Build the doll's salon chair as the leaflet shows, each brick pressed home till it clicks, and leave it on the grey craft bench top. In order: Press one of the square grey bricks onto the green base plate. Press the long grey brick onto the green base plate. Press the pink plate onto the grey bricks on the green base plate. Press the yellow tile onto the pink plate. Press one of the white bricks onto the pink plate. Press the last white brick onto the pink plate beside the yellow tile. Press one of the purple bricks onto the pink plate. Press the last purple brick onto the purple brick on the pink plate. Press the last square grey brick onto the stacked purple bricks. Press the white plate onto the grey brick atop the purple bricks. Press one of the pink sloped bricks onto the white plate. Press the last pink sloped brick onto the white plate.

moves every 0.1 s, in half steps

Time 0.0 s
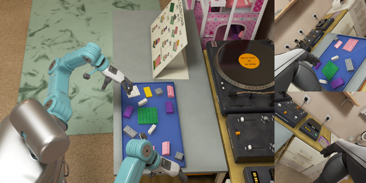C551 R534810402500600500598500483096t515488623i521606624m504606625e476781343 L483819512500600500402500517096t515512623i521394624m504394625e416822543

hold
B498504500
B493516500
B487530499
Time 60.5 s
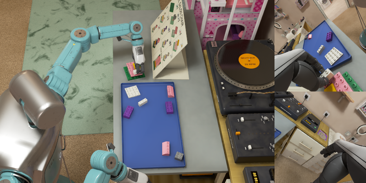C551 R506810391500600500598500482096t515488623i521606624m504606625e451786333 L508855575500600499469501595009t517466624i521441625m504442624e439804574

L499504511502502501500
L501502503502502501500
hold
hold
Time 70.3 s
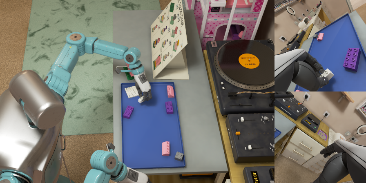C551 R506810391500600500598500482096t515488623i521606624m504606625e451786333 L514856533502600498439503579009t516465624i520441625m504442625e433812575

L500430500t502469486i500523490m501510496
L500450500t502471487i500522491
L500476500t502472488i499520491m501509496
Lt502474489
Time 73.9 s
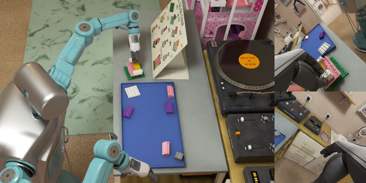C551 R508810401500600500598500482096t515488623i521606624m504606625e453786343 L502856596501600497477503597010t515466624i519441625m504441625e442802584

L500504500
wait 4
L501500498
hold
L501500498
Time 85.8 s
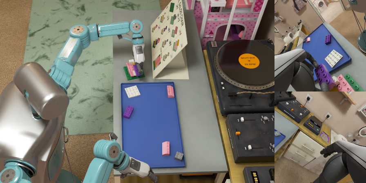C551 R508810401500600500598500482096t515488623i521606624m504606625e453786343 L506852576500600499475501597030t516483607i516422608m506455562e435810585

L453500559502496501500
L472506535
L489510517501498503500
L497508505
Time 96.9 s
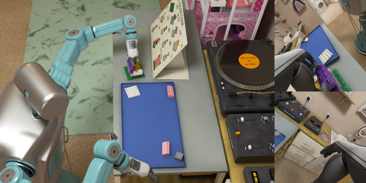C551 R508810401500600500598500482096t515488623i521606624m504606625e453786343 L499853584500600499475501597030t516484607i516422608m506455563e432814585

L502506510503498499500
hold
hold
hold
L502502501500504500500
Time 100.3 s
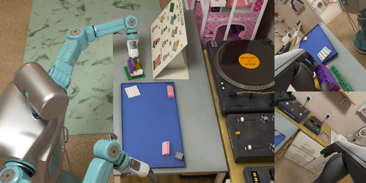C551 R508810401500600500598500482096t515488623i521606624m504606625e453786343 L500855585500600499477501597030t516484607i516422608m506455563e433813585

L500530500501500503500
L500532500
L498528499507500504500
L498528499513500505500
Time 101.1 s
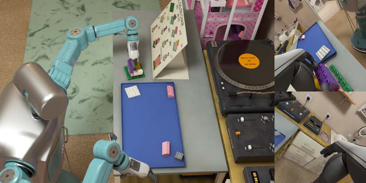C551 R508810401500600500598500482096t515488623i521606624m504606625e453786343 L500856585498600502477497597031t517484607i516423607m506455563e433813585

L498496504491500500500
hold
hold
hold
L501498498t500496499i500504498
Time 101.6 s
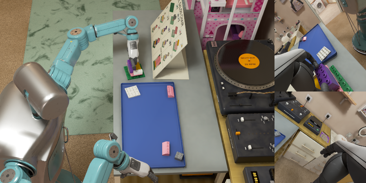C551 R508810401500600500598500482096t515488623i521606624m504606625e453786343 L500856585499600500477500597030t516484608i516422608m506455563e434813585

L500496500t500499500i500502500
L500492500t500501501i500500501
L500490500t500502502i500499503
L500486500t500502503i500497504
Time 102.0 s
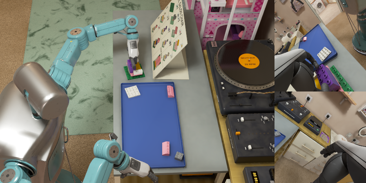C551 R508810401500600500598500482096t515488623i521606624m504606625e453786343 L500854585499600500477500597031t516485608i516422609m506455563e434813585

L500482500t499503504i499496505m500501503
L500478500m500501506
L500480500t499503503
L500488500i500499500m500500506
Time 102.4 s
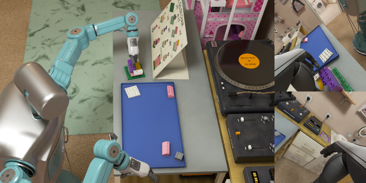C551 R508810401500600500598500482096t515488623i521606624m504606625e453786343 L500850585499600500477500597035t515488612i515418614m506456567e434812585

L500496500t500501501m500500505
Lm500500505
hold
hold
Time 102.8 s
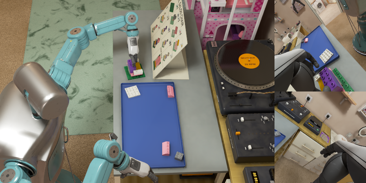C551 R508810401500600500598500482096t515488623i521606624m504606625e453786343 L500849585498600500477500597037t515489613i515417614m506456573e434812585

hold
Le501510498
L500500500
Le505520496
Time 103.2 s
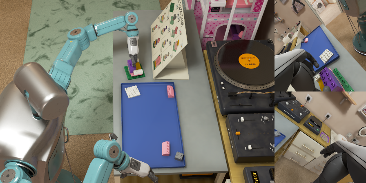C551 R508810401500600500598500482096t515488623i521606624m504606625e453787343 L500849585498600500477500597037t515489613i515417614m506456574e435813585

Le507524495
Le508526493
Lt500498497i500502497e508524493
L503496495500498500500t501493493i501508494
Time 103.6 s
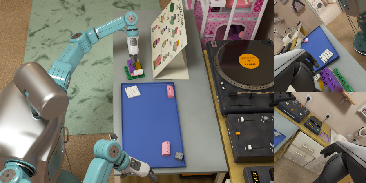C551 R508810401500600500598500482096t515488623i521606624m504606625e453786343 L500849585499600500477500597035t515488612i515419612m506456574e436818584

L506494485500496500500t502488493i502512494
L516494461500492500500i502511497
L527498435500486500500t501490498i501506499
L537500418500482500500t500496500i500505500
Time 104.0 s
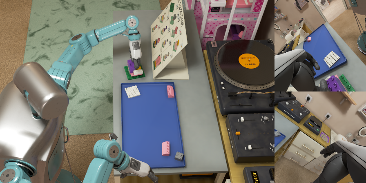C551 R508810401500600500598500482096t515488623i521606624m504606625e453786343 L504848575498600500469499595017t517476606i517430608m506456574e436820583

L540500406500480500500t499500500
L543502401499480497500t500502500i500503500
L543502401499480497500t500499500
L543506401498478499500t501497500e513464505
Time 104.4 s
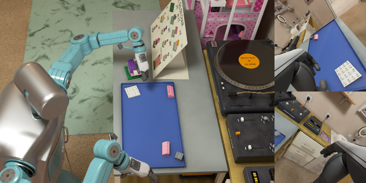C551 R508810401500600500598500482096t515488623i521606624m504606625e453786343 L513849555499600501456499590015t517475606i517433608m506456574e438820583

L543508401498478499500t500498500i500504499m500500499e520442506
L537510416498482499500i500501500m500501500e522458500
L531508433499484497500t500498499i500502499m500500499e528508490
L530508439499486497500t500499500i500498500m500500501e534544482
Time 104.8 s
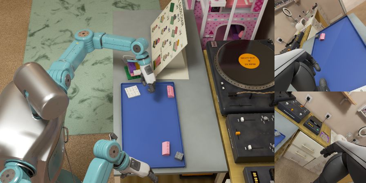C551 R508810401500600500598500482096t515488623i521606624m504606625e453786343 L520851538499600500445499583012t517473606i518435607m506457574e443814583

L534510427498484499500
L539512412498482499500
L542510402499480497500
L542510402501480498500
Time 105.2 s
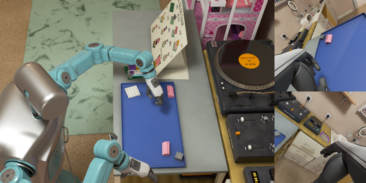C551 R508810401500600500598500482096t515488623i521606624m504606625e453786343 L527853522499600500435500576013t517473606i518433607m506457574e454826575

L542510402500478500500
L542512402498478499500
L542512402499478497500
L542512402501480498500
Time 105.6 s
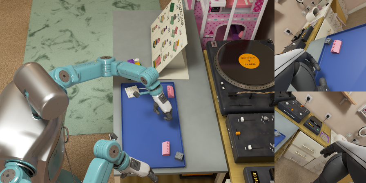C551 R508810401500600500598500482096t515488623i521606624m504606625e453786343 L537855499499600500423500564013t517473606i518433608m506457575e469834561

L542512402501480498500
L542512402500480500500
L542512402500478500500
L542512402501478498500
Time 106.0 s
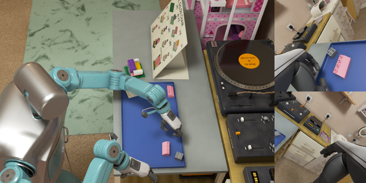C551 R508810401500600500598500482096t515488623i521606624m504606625e453786343 L546858478499600500414499551013t517473606i518433608m506457575e480837542

L541512404499480497500
L539512408499480497500
L534514423499484497500
L523516444501488498500
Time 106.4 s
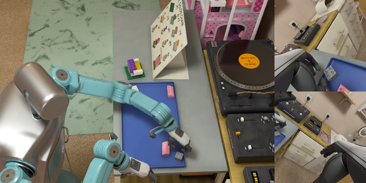C551 R508810401500600500598500482096t515488623i521606624m504606625e453786343 L554861460500600500408500540013t517473606i518433608m506457575e487837523

L513518471
L506520489
L503518499
hold
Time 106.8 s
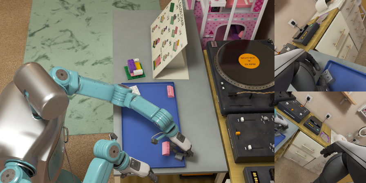C551 R508810401500600500598500482096t515488623i521606624m504606625e453786343 L555864457500600501408500538013t517473606i518433608m506457575e487838519

hold
hold
L497506501
L496510500
L496514500
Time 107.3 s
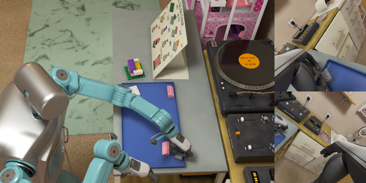C551 R508810401500600500598500482096t515488623i521606624m504606625e453786343 L555865457500600500408500538013t517473606i518433608m506457575e487838519

L498516499
L500514500
L500508500
L500504500500498500500
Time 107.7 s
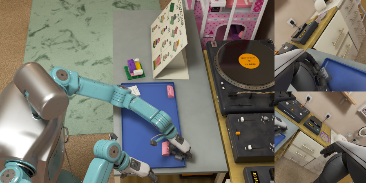C551 R508810401500600500598500482096t515488623i521606624m504606625e453786343 L555868457500600500408500538013t517473606i518433607m506457575e486840519

hold
hold
L500500500t501497500i500502501
Lt501495500i500504501
hold
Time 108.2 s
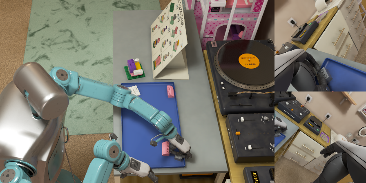C551 R508810401500600500598500482096t515488623i521606624m504606625e453786343 L555868457500600500407500537009t518470607i518436608m506457575e486840519

Lt500501500i500505500
Li501505500
L500498500t500501499i500501499
L500484500t500497499i500501499m500500498
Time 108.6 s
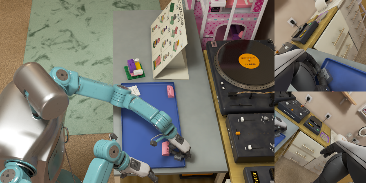C551 R508810401500600500598500482096t515488623i521606624m504606625e453786343 L554867457500600500407500537009t517471606i518439608m506457575e486840519

L499466502t500494498i500502498m500500497
L497454510
L490452524500498500500t500498499i500502499m500500497
L478466550499492502500t500499499i500501499m500500497
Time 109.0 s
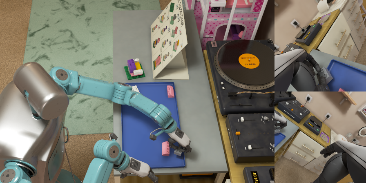C551 R508810401500600500598500482096t515488623i521606624m504606625e453786343 L553858460500600500407500536007t517469606i518438608m506456571e488837521

L467480575500488500500m500500497e482504569
L461490592500486500500i500502499m500500497e471508584
L457490599500486500500m500500497
L456492601499486502500t500498499i500503499m500500497
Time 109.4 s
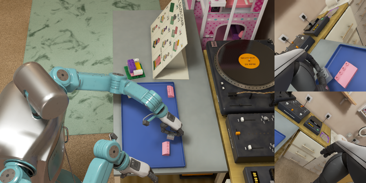C551 R508810401500600500598500482096t515488623i521606624m504606625e453786343 L545856480501600500404501527007t517469606i518437607m506456567e482838537

L456490601501486503500i501504499m500500497
L458490602501486503500t501497498
L458490602500486500500t501496498i501505498m500499498
L457490599500486500500m500499498
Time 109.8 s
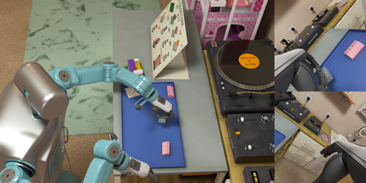C551 R508810401500600500598500482096t515488623i521606624m504606625e453786343 L535853502501600500401501516007t518469606i518437608m506456564e471838555

L457490599501484503500t500495498i501507497
L456490601501484503500
L458490602500486500500
L460490599500486500500e416430578
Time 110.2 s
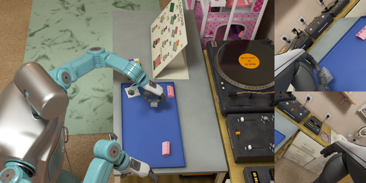C551 R508810401500600500598500482096t515488623i521606624m504606625e453786343 L527852520501600500400501507008t518469606i518438608m506455563e456831572

L460492594501486503500e412404573
L468492574502488501500e425370558
Re498500499 L480492546e448342534
L486496531500496500500e466318505
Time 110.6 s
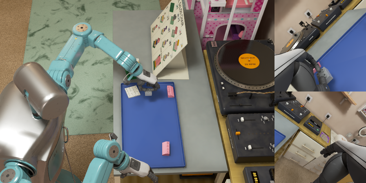C551 R508810401500600500598500482096t515488623i521606624m504606625e453786343 L520850536501600500400501499008t518469606i518438608m506455563e441805584

L486496531499496502500e473344488
L486494536499494502500e474398484
L488494536500494500500e472450492
L478494554501492498500e458456494
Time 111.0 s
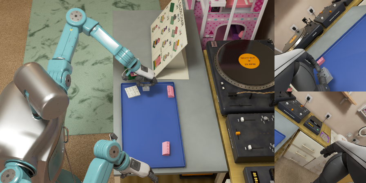C551 R508810401500600500598500482096t515488623i521606624m504606625e453786343 L517849544500600500400500495008t518469606i518438608m506455563e435781582

L464492581500488500500
L457492599500486500500
L455496603500486500500
L456498601500486500500
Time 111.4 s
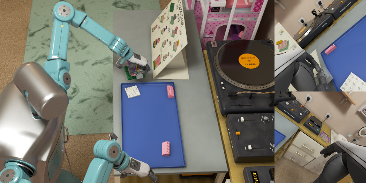C551 R508810401500600500598500482096t515488623i521606624m504606625e453786343 L510848562500600500401500486008t518469606i518438608m506455563e422769579

L456498601502484501500
L460500594502486501500
L465500583502488501500
L476504559500492500500
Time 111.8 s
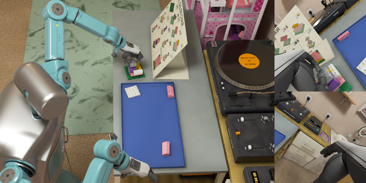C551 R508810401500600500598500482096t515488623i521606624m504606625e453786343 L500848583500600500403500475008t518469606i518438608m506455563e414764576

L486506531500496500500
L494508511
hold
hold
L500500500
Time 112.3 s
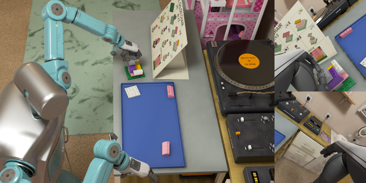C551 R508810401500600500598500482096t515488623i521606624m504606625e453786343 L499849586500600500403500475008t518469606i518438608m506455563e413765576

hold
L502502501500502500500
L504504502499508497500
L503504504497508496500
L501506503499504497500
